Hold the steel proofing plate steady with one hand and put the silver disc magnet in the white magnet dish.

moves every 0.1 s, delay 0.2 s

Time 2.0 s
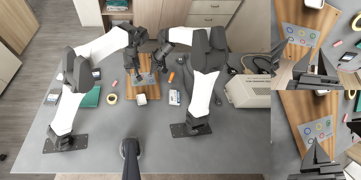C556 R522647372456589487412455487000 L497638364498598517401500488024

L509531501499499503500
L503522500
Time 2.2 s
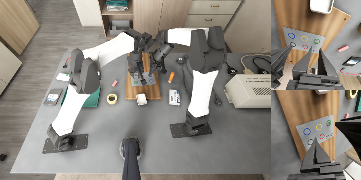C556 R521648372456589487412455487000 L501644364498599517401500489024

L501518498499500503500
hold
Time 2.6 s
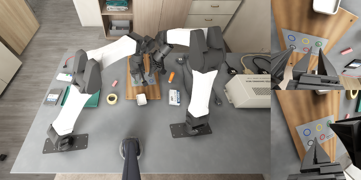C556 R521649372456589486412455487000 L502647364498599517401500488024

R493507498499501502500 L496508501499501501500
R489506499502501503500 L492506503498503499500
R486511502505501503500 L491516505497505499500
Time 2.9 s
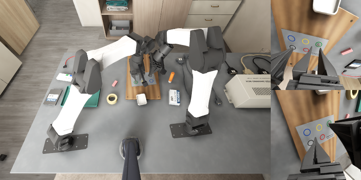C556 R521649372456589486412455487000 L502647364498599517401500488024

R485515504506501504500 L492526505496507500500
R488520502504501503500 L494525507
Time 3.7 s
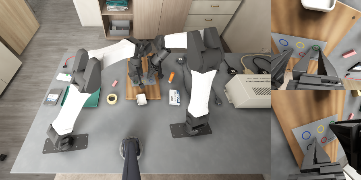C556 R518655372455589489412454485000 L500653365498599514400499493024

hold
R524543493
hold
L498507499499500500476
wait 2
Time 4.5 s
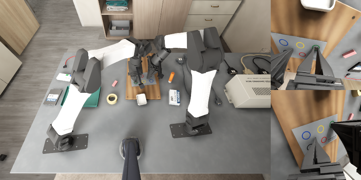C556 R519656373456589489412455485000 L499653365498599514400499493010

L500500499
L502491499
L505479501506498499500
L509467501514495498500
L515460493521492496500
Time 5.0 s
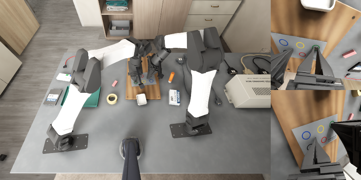C556 R519656373456589489412455485000 L500653366498599514400499493010

L521453480528491494500
L525454460530492493500
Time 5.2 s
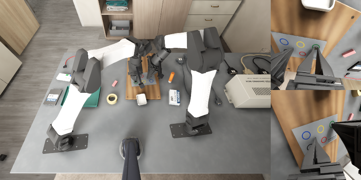C556 R519656373456589489412455485000 L500652365497599515400498493011

L527462447529493493500
L523479440523495494500
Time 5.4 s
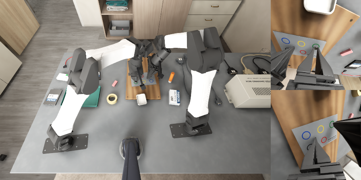C556 R519656372456589489412455485000 L500649363496597523401498490011

L517495442516497496500
L509508454510498498500
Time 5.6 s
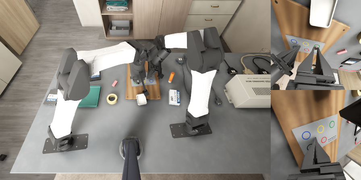C556 R519656372456589489412455485000 L504643354498594534401502490011

L505515468505499499500
L500518483503499501500
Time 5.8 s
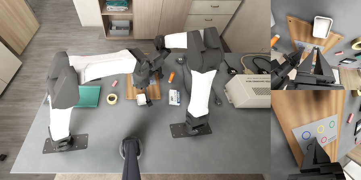C556 R519656372456589489412455485000 L507641343500591542400504491011

L497520493501498502500
L497515499501498502500
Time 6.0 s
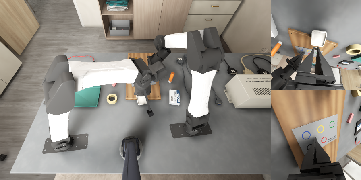C556 R519656372456589489412455485000 L508645336499591543400502493011

hold
hold
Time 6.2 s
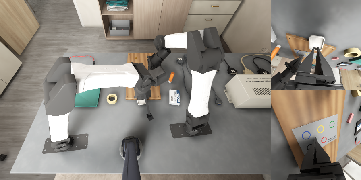C556 R519656372456589489412455485000 L507647334498591542400501493011

hold
L499516505501500501500
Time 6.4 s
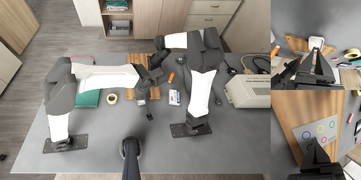C556 R519656372456589489412455485000 L507648334498591542400501493011

L499523508500501500500
L498528508499501501500
L496530506498501502500
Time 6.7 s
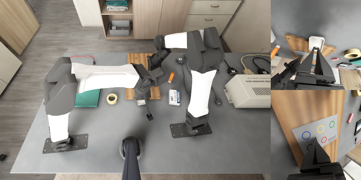C556 R519656372456589489412455485000 L507648334498590543400501493011

L495527504
L495522501497501503500
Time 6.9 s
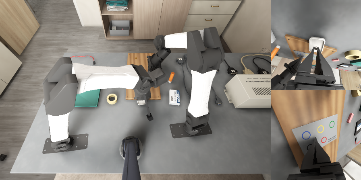C556 R519656372456589489412455485000 L507650334499590543400502493011

L495517499
hold
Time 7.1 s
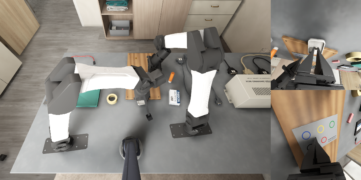C556 R519656372456589489412455485000 L507653335498590543400501492011

hold
hold
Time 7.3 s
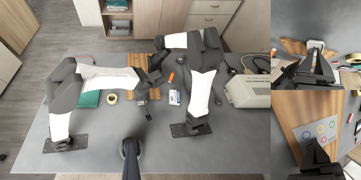C556 R519656372456589489412455485000 L507654335497591542400501493011

L497512499498501502510
L497512499498501502506
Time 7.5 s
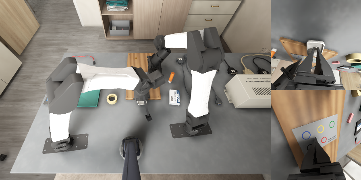C556 R519656372456589489412455486000 L507654335498591542400501493011

hold
hold
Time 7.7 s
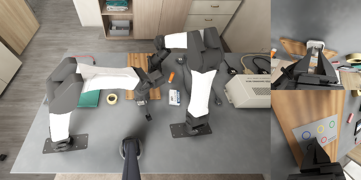C556 R519656372456589489412455486000 L507654335498591542400501493019

R516534493497499488500 L499504499499500500500
R504517492496500495500 L504489498500499497500
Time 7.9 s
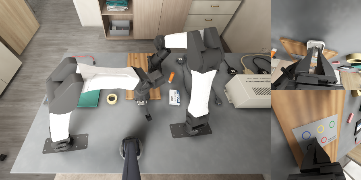C556 R519656372456589489412455486000 L507654335498591542400501493017

R497501495497500500500 L503476496
R495486501501501501500 L496465491499500500500
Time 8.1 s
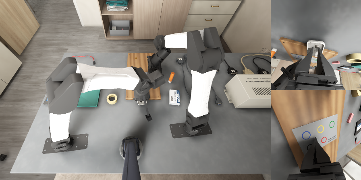C556 R519656372456589489412455485000 L507654335498591542400501493017

R496473500501500501500 L485456489498500502533
R501462493498500499500 L473449489498502502500
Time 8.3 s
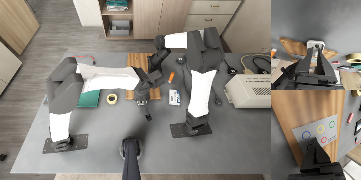C556 R519655372455589489412454486000 L506654335497591542400500493017

R507448488497499499540 L461448488498502501500
R514437485499498500540 L452450490499503500500
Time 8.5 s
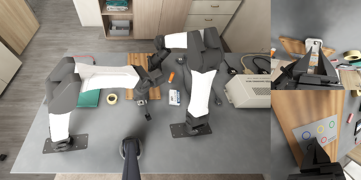C556 R519655372455589488412454486000 L505650334496591541400498493034

R522434482501498500540 L449458491499502499500
R528439481503499501520 L449470493499500500500
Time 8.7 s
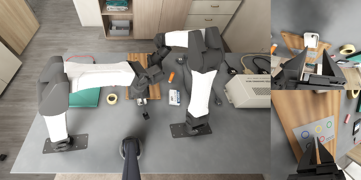C556 R519650371456589487412454487020 L502643333497591542400500493050

R529452484504500501500 L459481494
L473490494
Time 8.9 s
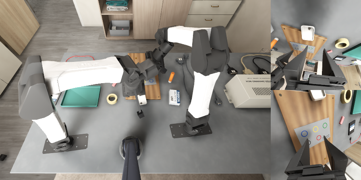C556 R521642369456589487412454486050 L495636333499590543400502494050

R513481491
hold
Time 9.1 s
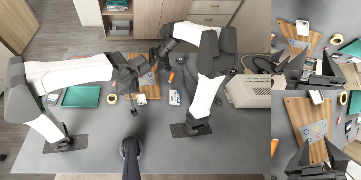C556 R525635368455589490412454486050 L489633333499590543400502492050

L492500495498501501500
hold
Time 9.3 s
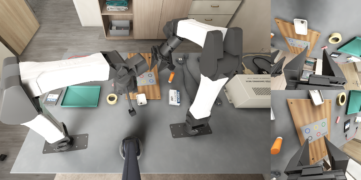C556 R527633367455589490412454486050 L488632333498590543400502493050

hold
hold
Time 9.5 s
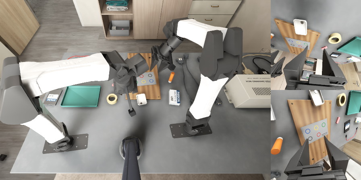C556 R527633367455589490412454486050 L488632332498590543400501493050

hold
hold
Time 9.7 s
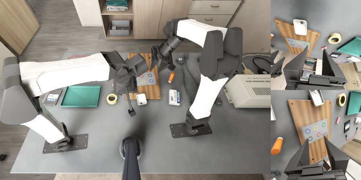C556 R527633367455589490412454486050 L488632332498590543400501493050

hold
hold
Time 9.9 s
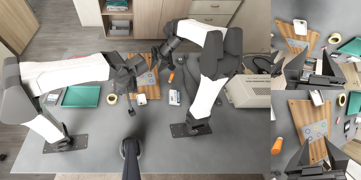C556 R527633367455589490412454486050 L488632332498590543400501493050

hold
hold
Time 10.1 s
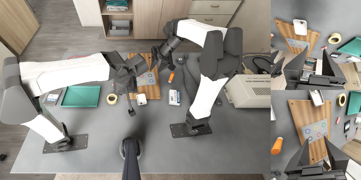C556 R527633367455589490412454486050 L488632332498590543400501493050

hold
hold
hold
hold
hold
hold
hold
hold
hold
hold
hold
hold
hold
hold
hold
hold
hold
hold
hold
L494499496
done
